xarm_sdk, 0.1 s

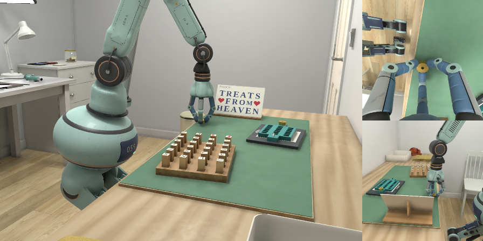R 302 63 24, 1 0 -100, 95 -30 1, 21, tips 0 -18 146, 16 9 146, -17 9 146. Base. Camera 652 -1195 345, -31 92 -24, 94 33 3
arm.set_servo_cartesian([301.7, 62.7, 24.1, 179.5, -0.3, 72.3])
arm.set_gripper_position(128)
arm.move_thumb(0.0, -18.4, 145.8)
arm.move_index(15.9, 9.3, 145.6)
arm.move_middle(-16.8, 9.3, 145.9)
base.move(0.0, 0.0, 0.0)

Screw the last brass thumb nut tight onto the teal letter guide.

arm.set_servo_cartesian([301.7, 62.7, 28.1, 179.5, -0.3, 72.3])
arm.set_gripper_position(38)
arm.move_thumb(0.0, -13.0, 144.3)
arm.move_index(9.4, 4.6, 143.5)
arm.move_middle(-9.1, 5.7, 143.3)
